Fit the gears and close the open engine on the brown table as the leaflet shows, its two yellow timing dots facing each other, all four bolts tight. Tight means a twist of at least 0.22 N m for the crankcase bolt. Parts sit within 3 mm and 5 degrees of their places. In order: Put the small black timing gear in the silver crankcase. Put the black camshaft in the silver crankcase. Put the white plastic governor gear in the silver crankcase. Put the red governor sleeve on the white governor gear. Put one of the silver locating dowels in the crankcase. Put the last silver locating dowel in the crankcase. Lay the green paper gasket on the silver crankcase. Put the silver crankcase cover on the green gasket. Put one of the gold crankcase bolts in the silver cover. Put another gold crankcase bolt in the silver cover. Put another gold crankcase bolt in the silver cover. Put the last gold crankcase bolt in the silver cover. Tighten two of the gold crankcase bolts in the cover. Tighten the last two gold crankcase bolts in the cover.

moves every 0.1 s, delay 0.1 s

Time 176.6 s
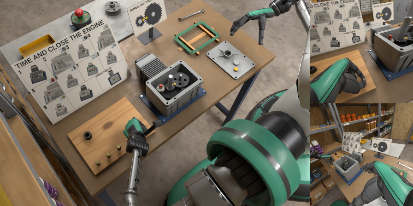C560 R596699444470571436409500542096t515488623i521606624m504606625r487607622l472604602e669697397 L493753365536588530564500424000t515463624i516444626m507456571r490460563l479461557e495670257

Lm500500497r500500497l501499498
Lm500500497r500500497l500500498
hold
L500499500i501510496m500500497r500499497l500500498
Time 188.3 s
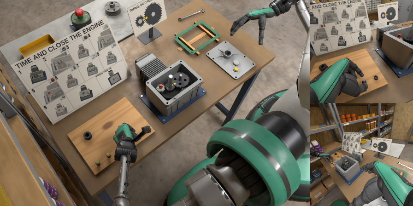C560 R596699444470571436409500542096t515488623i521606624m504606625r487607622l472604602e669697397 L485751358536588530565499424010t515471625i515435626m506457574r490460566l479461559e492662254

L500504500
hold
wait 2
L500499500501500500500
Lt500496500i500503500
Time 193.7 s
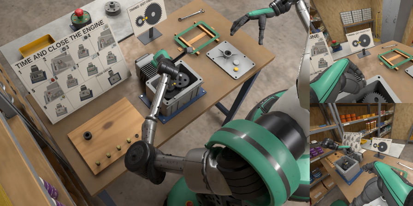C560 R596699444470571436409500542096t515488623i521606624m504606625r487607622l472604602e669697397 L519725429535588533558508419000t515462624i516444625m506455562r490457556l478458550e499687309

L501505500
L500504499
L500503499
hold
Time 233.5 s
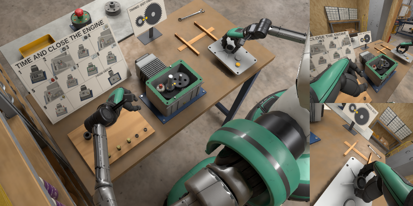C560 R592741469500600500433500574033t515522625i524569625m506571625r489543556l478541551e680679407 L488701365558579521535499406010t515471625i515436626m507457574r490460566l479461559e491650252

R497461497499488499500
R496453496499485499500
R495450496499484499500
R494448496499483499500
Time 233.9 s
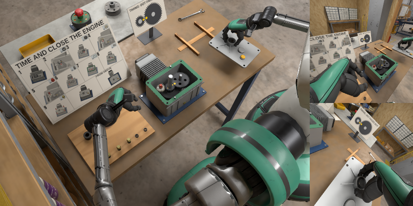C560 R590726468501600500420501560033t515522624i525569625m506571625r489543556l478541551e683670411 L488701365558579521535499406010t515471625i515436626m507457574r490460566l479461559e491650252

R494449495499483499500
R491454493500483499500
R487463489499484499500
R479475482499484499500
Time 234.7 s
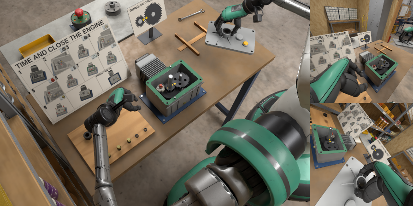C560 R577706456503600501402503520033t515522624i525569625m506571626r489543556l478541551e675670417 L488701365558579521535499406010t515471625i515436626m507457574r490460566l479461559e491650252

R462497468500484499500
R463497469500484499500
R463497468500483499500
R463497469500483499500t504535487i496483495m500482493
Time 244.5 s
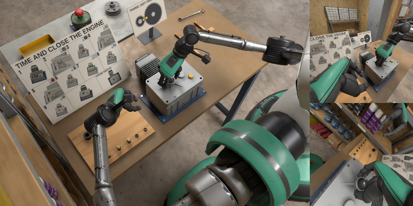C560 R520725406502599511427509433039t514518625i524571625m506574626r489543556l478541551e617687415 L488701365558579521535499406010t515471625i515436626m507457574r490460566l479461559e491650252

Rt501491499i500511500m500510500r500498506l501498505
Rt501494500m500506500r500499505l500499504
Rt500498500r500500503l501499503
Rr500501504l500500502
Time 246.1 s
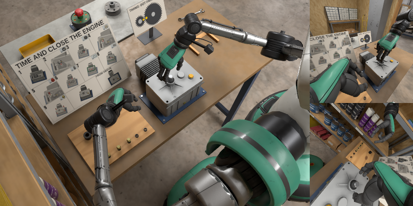C560 R520711406503599511427509433057t515511624i524582625m506583626r490540566l478539559e615683417 L488701365558579521535499406010t515471625i515436626m507457574r490460566l479461559e491650252

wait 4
R500500501
hold
hold
hold
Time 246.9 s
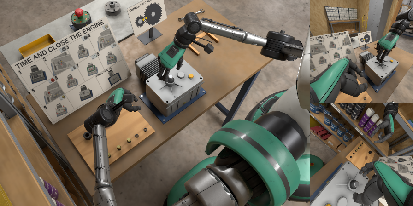C560 R520711407503599511427509433057t515511624i524582625m506583626r490540566l478539559e615683417 L488701365558579521535499406010t515471625i515436626m507457574r490460566l479461559e491650252

hold
Le501505500
Le502509499
Le503513499
Le504517499
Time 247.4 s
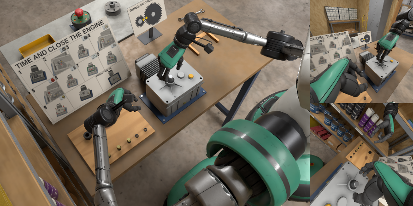C560 R520711407503599511427509433057t515511624i524582625m506583626r490540566l478539559e615683417 L488701365558579521535499406010t515471625i515436626m507457574r490460566l479461559e491653252

Le505521500
Le507526500
Le509531502
Le511535504
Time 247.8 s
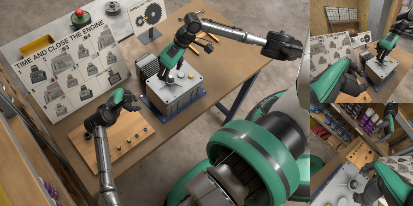C560 R520711407503599511427509433057t515511624i524582625m506583626r490540566l478539559e615683417 L488701365558579521535499406010t515471625i515436626m507457574r490460566l479461559e493660252

Le513538507
Le516541510
L500499501e514534511
Le508518507
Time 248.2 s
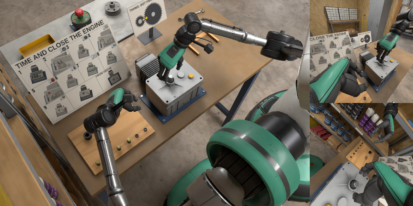C560 R520711407503599511427509433057t515511624i524582625m506583626r490540566l478539559e615683417 L488701365558579521535499406010t515471625i515436626m507457574r490460566l479461559e500678255

hold
hold
hold
R500496500499502500500 L499503498500501501500
R501492500498505499500 L497509496t500502500i500498500
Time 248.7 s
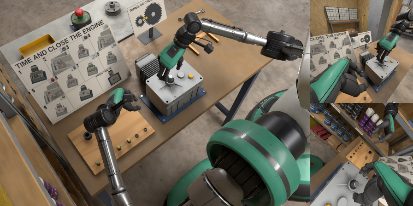C560 R520711407503599511426509433057t515511624i524582625m506583626r490540566l478539559e615683417 L488701365558579521535499406010t515471625i515436626m507457574r490460566l479461559e500679256

R503487503496508498500 L492518493499502503500t500503500i500497500
R507485506495511497500 L488525491499504505500
R513488511493514496500 L486531489498505506500
R520493515492515496500 L486534488498505505500
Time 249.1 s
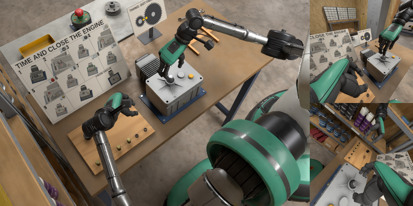C560 R521707407506600506420508440057t515511624i524582625m506583626r490540566l478539559e615682418 L484708362555581518532500405013t515473625i515433626m507456574r490460566l479461559e501680255

R525497518492516497500 L485535487498505506500
R527498519492516497500 L485534487499505506500
R528499520491516498500 L485534487499505506500
R528499521491516498500 L485534487499505506500
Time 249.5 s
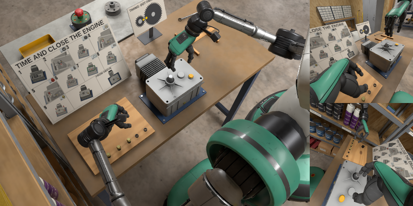C560 R531705414511599493409507458057t515511624i524582625m506583626r490540566l478539559e624683420 L478722357550586513525500403014t515474625i515433626m507456574r490460566l479461559e503682256

R529499521491516498500 L485533488499504506500
R529499520491515499500 L487530489499504506500
R530500521491516499500 L491522492499503505500
R532500522490517500500 L494513495
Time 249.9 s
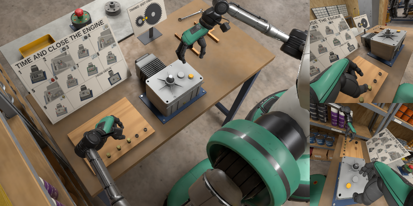C560 R543704423509597476402504481057t515511624i524582625m506583626r490540566l478539559e640685420 L472737351543590508518500402014t515474625i515433626m507456574r490460566l479461559e504686258

R533500523490517500500 L497506497
R532499522490517501500 L499502499
R532499522491517501500
R533500522491518502500
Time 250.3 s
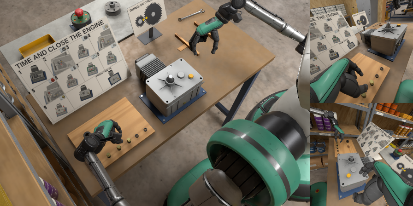C560 R554704431502593463400503502057t515511624i524582625m506583626r490540566l478539559e651684419 L471739350542591507518500402014t515474625i515433626m507456574r490460566l479461559e504686258

R533500522490518503500
R533500522490517504500
R532500521491516504500
R529501518493514503500
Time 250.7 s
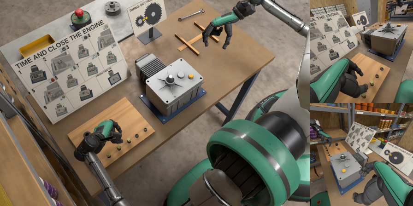C560 R567704439488587452404501526057t515511624i524582625m506583626r490540566l478539559e666683415 L471739350542591507518500402014t515474625i515433626m507456574r490460566l479461559e504686258

R522501513495511502500
R514500509496507501500
R506499504498503501500
hold
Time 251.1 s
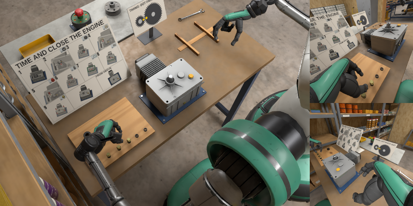C560 R576704445476582448409500542057t515511624i524582625m506583626r490540566l478539559e674681411 L471739350542591507518500402014t515474625i515433626m507456574r490460566l479461559e504686258

R500500500500500500500
hold
hold
L503502500
L505506501
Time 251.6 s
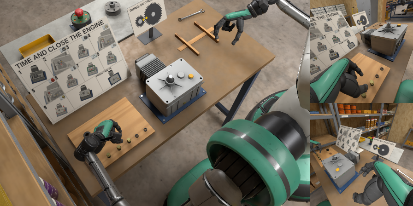C560 R576704446476582448409500542057t515511624i524582625m506583626r490540566l478539559e675681410 L471739350542591507518500402014t515474625i515433626m507456574r490460566l479461559e504686258

L510512502500501500500
L512516502
L513519502
L511518502
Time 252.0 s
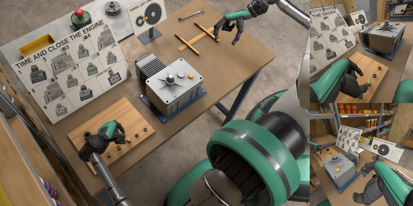C560 R576704446476582448409500542057t515511624i524582625m506583626r490540566l478539559e675681410 L474743351542591507517500401014t515474625i515433626m507456574r490460566l479461559e506688258

L507514502
L503510500
L501506500
L501504500
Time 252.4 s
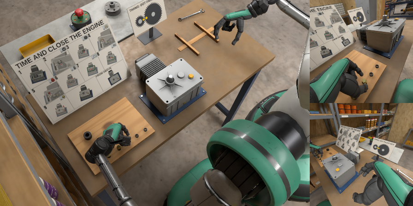C560 R576704446476582448409500542057t515511624i524582625m506583626r490540566l478539559e675681410 L477749352542591507517500401014t515474625i515433626m507456574r490460566l479461559e508690259

L500502500
hold
hold
hold
L500500501500499501500
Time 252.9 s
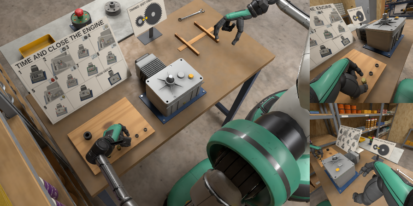C560 R576704446476582448409500542057t515511624i524582625m506583626r490540566l478539559e675681410 L477751352542591507517500401014t515474625i515433626m507456574r490460566l479461559e508690259

Lt500495500i500504500
Lt500493500i500506500
Li501506500
Lt500494500i501507500
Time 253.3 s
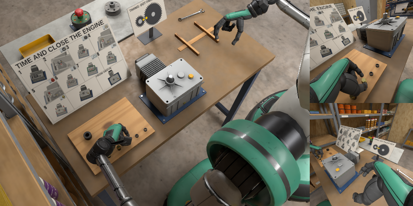C560 R576704446476582448409500542057t515511624i524582625m506583626r490540566l478539559e675681410 L477751352541591507518500402007t515469625i515437626m507456574r490460566l479461559e508690259

Lt500495500i501506500
Lt500500499i501507500
Lt500495498i500505498
Lt501490497i501508497m500500498r500500498l500499498
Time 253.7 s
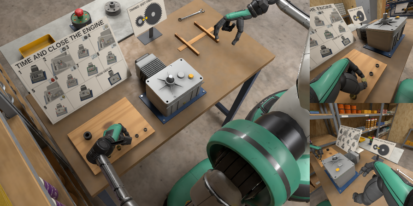C560 R576704446476582448409500542057t515511624i524582625m506583626r490540566l478539559e675681410 L477751352541591507518500402003t515468625i516443626m507456574r490460566l479461559e508690259

Lt501486496i501509496m500500497r500500497l501500497
Lt501488496m500500497r500500497l501499497
Li502511496m500500497r500500497l501499498
Lt501489497m500500497r500500497l501500498
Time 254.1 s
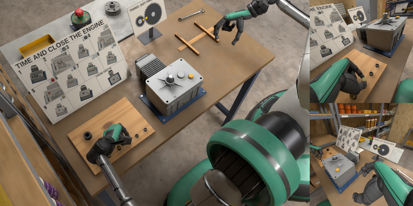C560 R576704446476582448409500542057t515511624i524582625m506583626r490540566l478539559e675681410 L477751352541591507518500402001t515465624i516442626m507456571r490460563l479460556e508690259

Lm500500497l500500498
Lm500500497r500500497l500500498
L500499500
L500497500m500500497r500499497l500499498
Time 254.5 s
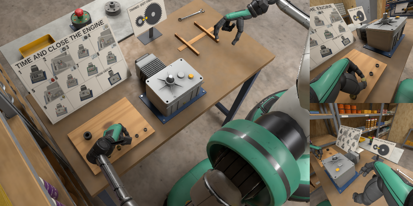C560 R576704446476582448409500542057t515511624i524582625m506583626r490540566l478539559e675681410 L477751352541591507518500402001t515465624i516442626m507456567r490460559l479460553e508690259

L500495500
L500492500m500500497l500499498
L501487501
L503481504m500499498r500499499l500499499
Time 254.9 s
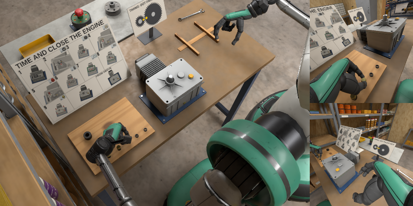C560 R576704446476582448409500542057t515511624i524582625m506583626r490540566l478539559e675681410 L477748352541591507518500402001t515465624i516442626m507456564r490459557l478459551e508689258

L507476510
R500500500 L512471518
L517467526501500500500r499499499
L520464531
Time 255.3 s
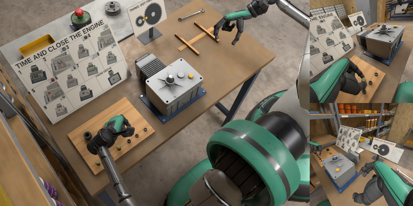C560 R576704446476582448409500542057t515511624i524582625m506583626r490540566l478539559e675681410 L480738357541591507518500402002t515465624i516442626m507455563r490458556l478458551e506688258

L522463534501500500500
L523463535
L522466535501500500500
L521469535
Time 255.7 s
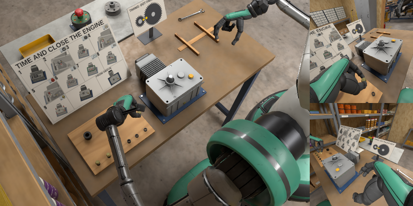C560 R576704446476582448409500542057t515511624i524582625m506583626r490540566l478539559e675681410 L490722373541591508518501402002t515465624i516442626m507455563r489458556l478458551e502688266

L521475538502499500500
L521483544
L521491549
L520496551501500500500
